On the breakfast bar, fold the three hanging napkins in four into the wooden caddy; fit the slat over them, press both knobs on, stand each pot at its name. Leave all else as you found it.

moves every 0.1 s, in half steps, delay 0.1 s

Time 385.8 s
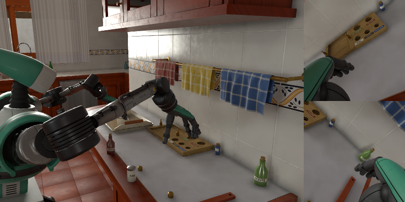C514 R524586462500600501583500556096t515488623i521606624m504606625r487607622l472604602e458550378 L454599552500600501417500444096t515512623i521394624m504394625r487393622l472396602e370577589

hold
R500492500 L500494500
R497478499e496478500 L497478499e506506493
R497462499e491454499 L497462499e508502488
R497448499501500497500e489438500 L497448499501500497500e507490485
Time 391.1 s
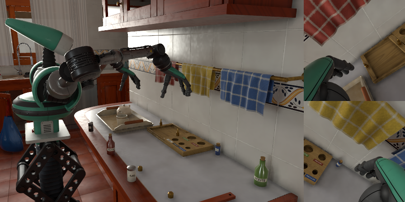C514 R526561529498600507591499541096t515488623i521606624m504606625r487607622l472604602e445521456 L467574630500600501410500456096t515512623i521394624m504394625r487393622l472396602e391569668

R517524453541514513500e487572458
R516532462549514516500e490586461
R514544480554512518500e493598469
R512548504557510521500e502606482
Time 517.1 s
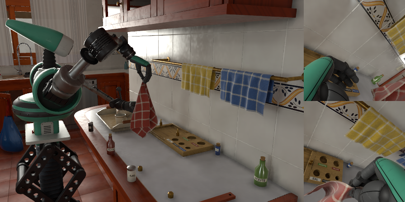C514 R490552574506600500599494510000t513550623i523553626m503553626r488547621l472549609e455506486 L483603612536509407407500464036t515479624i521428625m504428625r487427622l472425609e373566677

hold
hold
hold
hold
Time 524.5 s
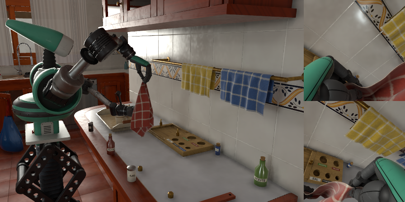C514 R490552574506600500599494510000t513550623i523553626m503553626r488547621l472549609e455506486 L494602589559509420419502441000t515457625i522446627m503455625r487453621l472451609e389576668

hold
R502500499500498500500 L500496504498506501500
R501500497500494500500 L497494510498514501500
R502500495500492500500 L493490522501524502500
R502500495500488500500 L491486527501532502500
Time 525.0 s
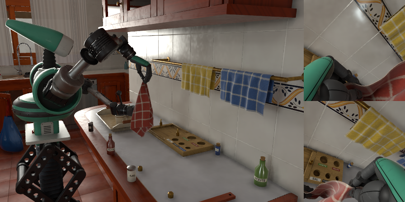C514 R490553574506600500599494512000t513550623i523553626m503553626r488547621l472549609e455507485 L493602590555509417416501445000t515457625i522446627m503455625r487453621l472451609e387576669

R502502495500488500500 L489486528501530504500
R500502496500490500500e497504486 L490488519504524505500
R500502496500492500500 L493486515504518505500
R502502495500490500500 L493490526507516506500
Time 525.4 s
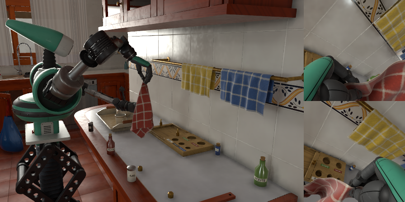C514 R491553573506600501598494520000t513550623i523553626m503553626r488547621l472549609e455509482 L491599594536511407407500463000t515457625i522446627m503455625r487453621l472451609e379581671

R502504495500488500500 L488488532509518507500
R502504495502486499500 L483478530512518508500
R502504493502484499500 L482472526514512510500
R500506494500482500500 L481470524519506512500
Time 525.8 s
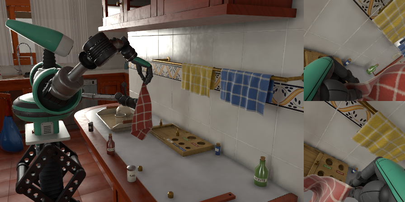C514 R491554572506600502596494528000t513550623i523553626m503553627r488547621l472549609e455511479 L488597599524519405403496475000t515457625i522446627m503455625r487453621l472451609e374590668

R500506494499484498500 L479470523527500516500
R500506494501484497500 L479468523532496516500
R498506494501482497500 L479468523533492515500
R498508494501482497500 L477468519535492513500
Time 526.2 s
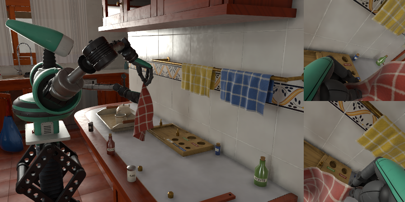C514 R491555571507600502592493539000t513550623i523553626m503553626r488547621l472549609e456514475 L484591605521537410404491474000t515457625i522445627m503455625r487453621l472451609e372576675

R500508494501484497500 L478470517534492511500
R499508492502486499500 L481472511533496509500
R499510492502488499500 L484476508532500505500
R499512492502488499500 L486476503530504500500
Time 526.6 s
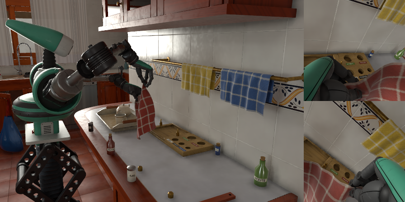C514 R491557570508600504587491549000t513550623i523553626m503553627r488547621l472549609e456518470 L479586609521559422406490467000t515456625i522445627m503455625r487453621l472451609e371566678

R498512490504488500500 L487478500528508496500
R498512490505490502500 L485478499530512493500
R498514490505490502500 L484480497531514493500
R498516488503490503500 L484480497533516490500
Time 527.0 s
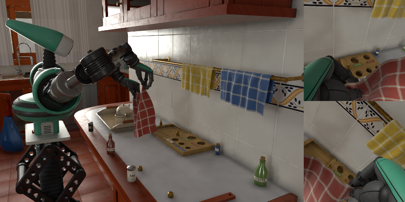C514 R491559568507599507582490556000t513550623i523553626m503553627r488547621l472549609e455523466 L476582610520574436405499470000t515456625i522445627m503455625r487453621l472451609e372562678

R500516487504492505500 L486482497531516491500
R500518487504492505500 L485484495531514491500
R498520488506492504500e490520478 L485486493529512491500
R497522486503492503500 L485488493528510494500
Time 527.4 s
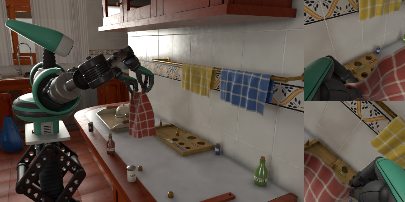C514 R491563566504599510579491561000t513550623i523553626m503553627r488547621l472549609e455528462 L473579610519586452402511481000t515456625i522445627m503455625r487453621l472451609e372558678

R497522486503490501500 L484492491528508496500
R495526487501490502500 L483494489528504500500
R495530487501490502500 L484498487527500505500
R495536487501490502500 L484498487527498509500
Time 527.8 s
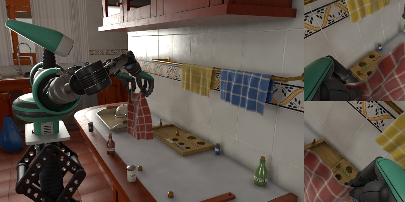C514 R490568563502599512575491566000t513550623i523553626m503554627r488547621l472549609e453533458 L470577609519593469402517490000t515456625i522445627m503455625r487453621l472451609e375555678

R495540487500490500500 L486498484529496515500e542466487
R496536489500492500500 L486498486525496514500m502508495
R497524493500494500500 L490498491519496510500
R499514496500496500500 L494500496511498507500
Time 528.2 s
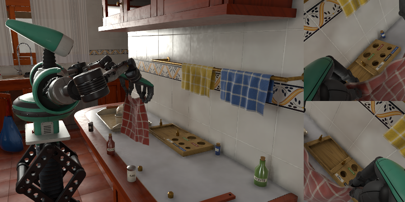C514 R489575561500599513570491571000t513550623i523553626m503554627r488547621l472549609e451538454 L467577607512599488401511490000t516456625i522445627m503455625r487453621l472451609e382549675

Lm501510494
Lm500510494
hold
hold
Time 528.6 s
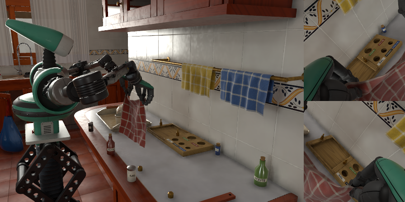C514 R489577560500599512569491572000t513550623i523553626m503554627r488547621l472549609e451540454 L466577607509599493401509490000t517455625i522444627m504455625r487453621l472451609e385548674

L499500498
hold
L499500498
L499500498
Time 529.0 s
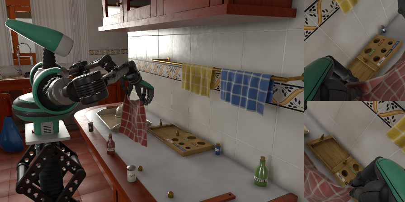C514 R489577560500599513569491572000t513550623i523553626m503554627r488547621l472549609e451540454 L466577607509599493401509490000t517455625i522444627m504455625r487453621l472451609e385548674

hold
hold
hold
hold
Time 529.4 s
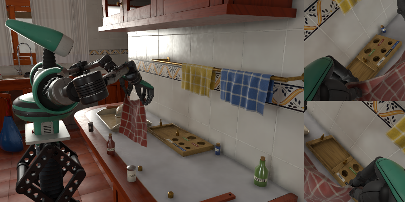C514 R489577560500599512569491572000t513550623i523553626m503554627r488547621l472549609e451539454 L466577607509599493401509490000t517455625i522444627m504455625r487453621l472451609e385548674

hold
hold
hold
hold
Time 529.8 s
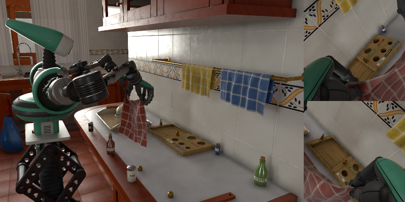C514 R489577560500599512569491572000t513550623i523553626m503554627r488547621l472549609e451539454 L466577607509599493401509490000t517455625i522444627m504455625r487453621l472451609e385548674

hold
hold
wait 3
R500506500 L500506500
R502514499 L501514502
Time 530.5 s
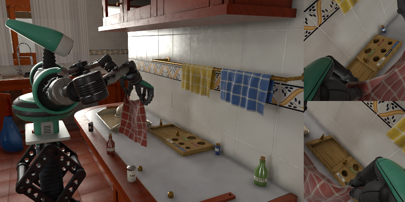C514 R489577560500599512569491572000t513550623i523553626m503554627r488547621l472549609e451539454 L466577607509599493401509490000t517455625i522444627m504455625r487453621l472451609e385548674

R504526499498500501500 L501526504
R506536500 L505536507499498503500
R509542501498500501500 L507542508
R511542502499500503500 L510542509499500503500
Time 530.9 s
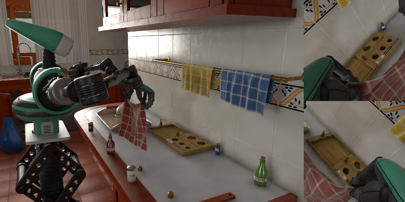C514 R490584560500599511569492572000t513550623i523553626m503554627r488547621l472549609e452541454 L466583608508599493401507489000t517455625i522444627m504455625r487453621l472451609e384550674

R511540502499500503500 L510538509
R514536503498500501500 L510536509501500502500
R515532505498500501500e513506512 L514534508500500504500
R515532507497500503500e516510513 L516532509
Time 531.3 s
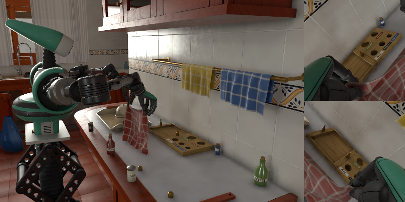C514 R493592561498599510569494572000t513550623i523553626m503554627r488547621l472549609e453541455 L469591609507600493401506489000t517455625i522444627m504455625r487453621l472451609e384554674

R521532509e519508516 L521532509499500503500e507506497
R526530512498500501500 L526530512501500502500
R526526514498500501500 L528524513501500502500
R529528515497500503500 L528528513500500504500
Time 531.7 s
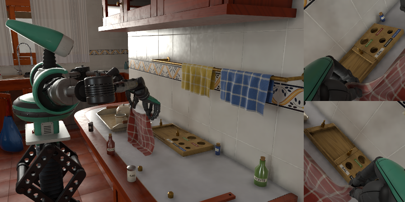C514 R497598563497600508569496572000t513550623i523553626m503554627r488547621l472549609e457542459 L473598612504600492401503490000t517455625i522444627m504455625r487453621l472451609e386556674

R532526516 L530526517
R532526516498500501500 L532528516499500503500
R531526514498500501500 L532528516
R529526515 L531526514
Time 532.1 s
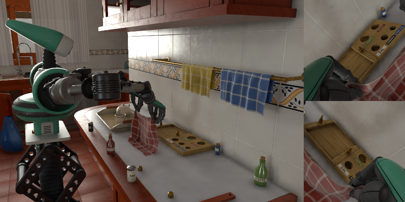C514 R504604566495600506569499572000t512550623i523553626m503555627r488547621l472549609e462541465 L480604615501600492401500490000t517455625i522444627m504455625r487453621l472451609e389559672

R528528513 L528528513
R528528513 L529528515
R531530514501500497500 L529528515
R532530516e517502528 L532530516
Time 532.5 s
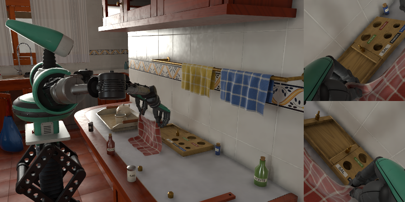C514 R510610569494600506569500572000t512550623i523553626m503555627r488547621l472549609e466542470 L486610618501600492401500490000t517455625i522444627m504455625r487453621l472451609e392561670

R531530514503500497500e514500525 L532532516500498496500
R528530513503500497500 L529530515
R523532511503500497500 L521534511500500496500
R516528509505500496500 L518526508500500494500
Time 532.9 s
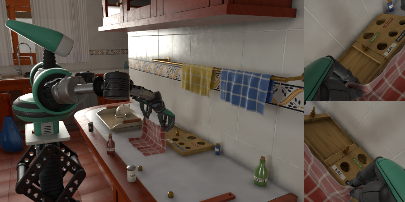C514 R516617572496600508569497572000t512550623i523553626m503555627r488547621l472549609e469543476 L492617621503600492401502489000t517455625i522444627m504455625r487453621l472451609e394565668

R505530502504500494500 L506530504501500491500e496510500
R497530497506500493500 L494530500501500491500
R483530489510500492500 L483528494501500487500
R471532485511500489500 L472532489503498484500
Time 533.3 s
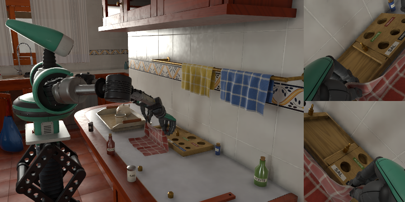C514 R518623573500599512569492572000t512550623i523553626m503555627r488547621l472549609e470545477 L493623622509599493401508490000t517455625i522444627m504455625r487453621l472451609e393567668

R468530482511500489500 L467530485503500484500
R468528482511500489500 L467528485501500487500
R468528484509500490500 L469528486502500489500
R469528486508500493500 L469528486500500489500
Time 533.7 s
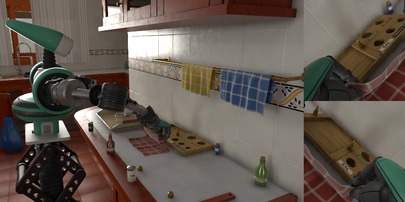C514 R511629569507598519568481571000t512550623i523553626m503555627r488547621l472549609e466552470 L487629619519598494402518490000t517455625i522444627m504455625r487453621l472451609e387573670

R471528485508500493500 L469528486500500489500
R473526484506500493500 L472526487501500491500
R476518488505500496500 L479520491
R485512493 L487512494501500497500
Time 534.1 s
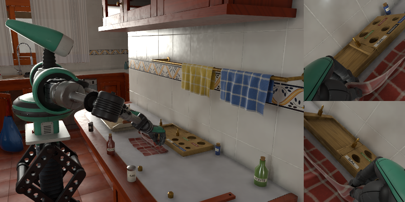C514 R506635567512596524567475570000t512550623i523553626m503555627r488547621l472549609e462559464 L481635616526596495404525490000t517455625i522444627m504455625r487453621l472451609e382578671

L493506498
L497502499
hold
hold
hold
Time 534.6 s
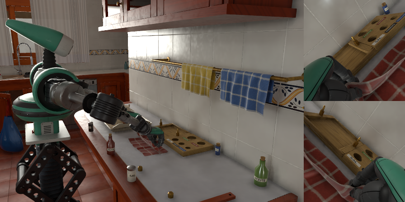C514 R504636566512596525567474570000t512550623i523553626m503555627r488547621l472549609e461560463 L480636615526596495404526490000t517455625i522444627m504455625r487453621l472451609e380579671

hold
L501498502
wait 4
R497502499501500497500 L496502500499500498500
R495506498505500496500 L492504496500500494500
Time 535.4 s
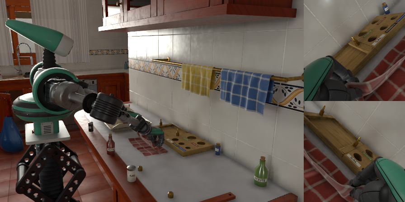C514 R504636566512596525567474570000t512550623i523553626m503555627r488547621l472549609e461560463 L480636615526596495404526490000t517455625i522444627m504455625r487453621l472451609e380579671

R489512493508500493500 L485510495500500489500e485510501
R486514490509500490500 L479516491501500487500
R481516490511500489500 L475518490503500484500
R481516490513500489500 L475518490502498482500
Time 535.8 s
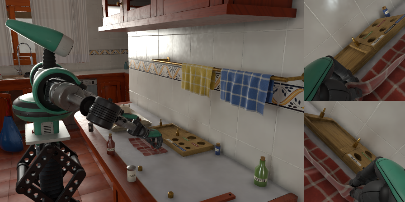C514 R502638565518594530565466568000t512550623i523553626m503555627r488547621l472549609e459563461 L477638614534594495406533490000t517455625i522444627m504455625r487453621l472451609e377581671

R479518491513500489500 L476518492502498482500
R479516489512500487500 L477516489502500482500
R478516487514500486500 L475516490502500482500
R476516488515500488500 L475516490502500482500
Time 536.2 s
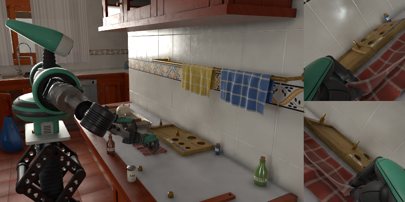C514 R498642563525589538562455565000t512550623i523553626m503555627r488547621l472549609e455568457 L472641612546589497411545491000t517455625i522444627m504455625r487453621l472451609e371587670

R481512490511500489500 L479512491501500487500
R487506494506500493500 L489506493501500491500
R495502498503500497500 L495504498500500496500
hold
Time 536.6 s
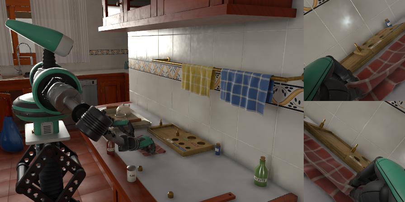C514 R495644561531585544559447561000t512550623i523553626m503555627r488547621l472549609e452571455 L469643610553585498416553491000t517455625i522444627m504455625r487453621l472451609e366591669

L500500500
hold
hold
hold
R500498500495500504500t507529483i496478490m502486493r500501500 L500498500500500504500t503465480i497525489m501508495r500499500l500499500
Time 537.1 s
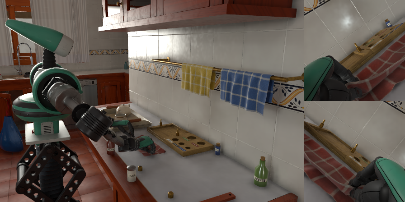C514 R495644561531584544559447561000t512550623i523553626m503555627r488547621l472549609e452571455 L469644610553585498416553491000t517455625i522444627m504455625r487453621l472451609e366592669

R500496500492500507500t505517492i497485494m501490495r500503500l500502501 L500498500498500511500t501478489i498518493m501503497r500498500l500498500
R501494502491500510500t503494500i498503500m500500497r500508500l500509501 L499496498499500515500t499500498i499502498m500492500r500492500l500493500
R498496501489500511500t502491502i498500499m500498498r500505500l500505500 L499496498499500515500t498503500i499504499m500494501r500495500l500496500
R498496501489500511500t504484502i499506499m501503498r500509501l500506500 L499496498499500513500t497510500i499497499m499488501r500491501l500492500
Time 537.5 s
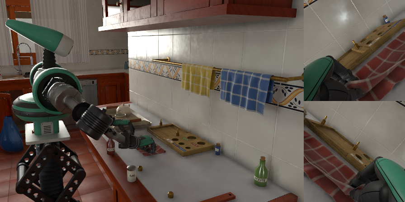C514 R495643562526588539561453564000t512548622i522554627m503556627r488552621l472554610e452570455 L469643610546589497412546491000t517455624i522444627m505451624r487449621l472447609e368590670

R498496501491500510500t504489502i499501498m501499498r500502501l500502500 L499496498497500514500t497507500i499502498m499493501r500497501l500497500
R501494502491500510500t503488500i500507498m500506499r500507500l501507500 L499496498497500516500t498511500i499494498m500490500r500493500l500493500e519480506
R498496501489500511500t500497500i500502500m500503500r500502500l501504500 L499494498499500515500t500502500i500498499m500498500r500498500l500497500
R498496501489500511500t499495500i500507501m500508501r500508500l500507500 L501494497499502513500t500505500i500493500m500495500r500493500l500493500
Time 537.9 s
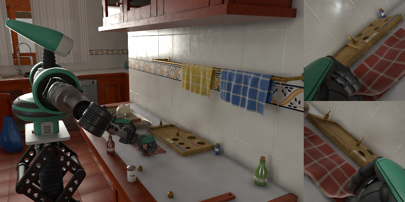C514 R495643561520592533564463567010t516533624i521559624m504558624r488558622l472560609e453567456 L468643610537593496407536490010t514466624i521442625m504440625r487442622l472441609e371587670

R498496501489500511500t499498500i500504501m500504501r500505500l500505500 L499496498499502513500t501502500i500496501m500498500r500496500
R500494500491500510500t499493500i500508500m500509500r500510500l500508500 L500496500499500515500t500508500i500491500m500492500r500491500l500491500
R500496500491500510500t500488500i500512500m500512500r500510500l500513500 L500496500499500513500t500512500i500488500m500488500r500490500l500489500
R500498500t500484500i500516500m500515500r500511500l500515500 L500498500499500509500t500516500i500484500m500485500r501489500l500486500
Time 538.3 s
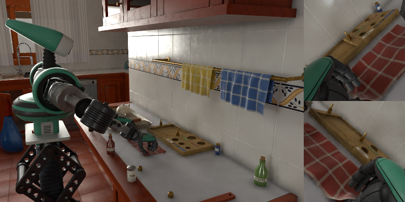C514 R494642561513596526567473569023t515528624i521566625m504566625r488567622l473568609e455565457 L468642610527596495404527490021t515471624i521435625m504435625r487434622l472432609e374584671

R500498500496500501500t500487500m500512500r500512500l500512500 Lt500514500i500487500m500487500r500486500l500487500
Rr500509500l500507500 Li500492500l500491500
hold
hold
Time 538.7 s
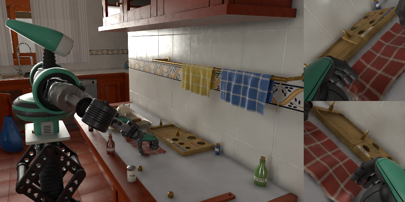C514 R494642561511597523567476570052t515513625i521580625m504580625r488580622l472583610e456564458 L468642610525597495403524490052t515486624i521420625m504420625r487419622l472417609e375583671

R500494500 L500494500
R500488500 L499486498499500503500
R498476501499500503500 L497474499
R497466499497500503500i500501500m500501500l500501500 L497466499500500504500m500499500
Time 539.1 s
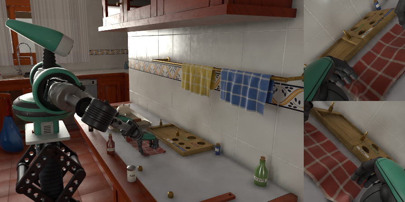C514 R494641561511597523567476570053t515512625i521580625m504581625r488581622l472583610e456564457 L468640609524597494403523490053t515487624i521419625m504419625r487419622l472417609e375583671

R497460499495500504500 L497460499500500506500
R497460499495500504500 L497460499500500506500
R497460499495500504500 L497460499500500504500
R497462499497500503500 L497462499500500504500e509476507
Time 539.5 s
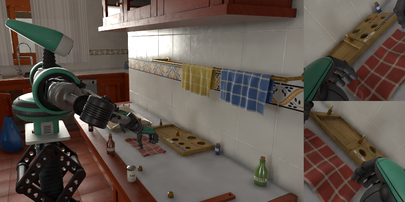C514 R493633561508598520568480570054t515512625i521581625m504581625r488581622l472584610e455561456 L467632609520598494403520490054t515487624i521419625m504419625r487419622l472417609e376579673

R498470501497500503500e499486496 L499470498500500504500
R498482501e503486501 L499482498
R501490502e503490501
hold
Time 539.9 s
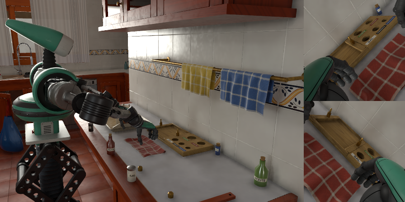C514 R493627561507598518568482571054t515512625i521581625m504581625r488581622l472584610e454558455 L467627609518598494402518489054t515487624i521419625m504419625r487419622l472417609e377575673

hold
hold
R503494490501496502500 L504498499501504502500
R505486479501492504500t500501500r500499500l500499500 L509498495503512503500t500499500r500501500l500501500
R511472462504486505500t500505500i500497500m500499500l500498500 L515500490504522505500i500501500m500501500
